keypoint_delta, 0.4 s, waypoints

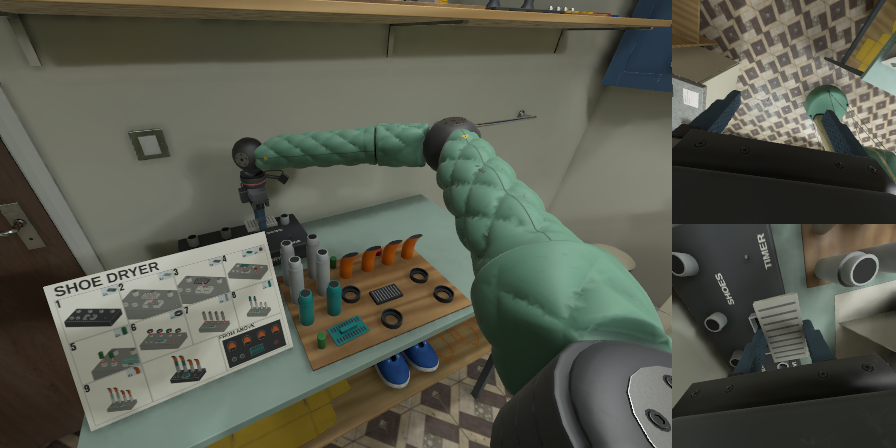R -227 473 745, 1 100 -1, 43 -1 -90, 49. L -834 122 -109, 0 100 0, 81 0 58, 110. Base. Head -35 33. Camera 662, 0 54 84, 100 -1 0

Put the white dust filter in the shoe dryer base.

R442554520502500493493501513 L500500500500499501500499501 B500500500 E504500
